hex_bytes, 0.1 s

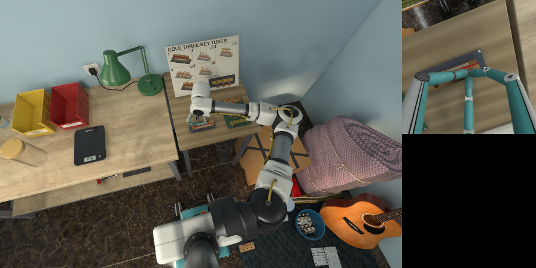R -30 988 511, -9 100 1, -81 -8 59, 2, tips 0 -9 199, 7 3 199, -6 3 199. Base. Camera 1050, 0 91 41, 100 0 0

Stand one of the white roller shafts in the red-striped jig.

800800800800800800FFF8007E980981E8218157EF80380F800800800
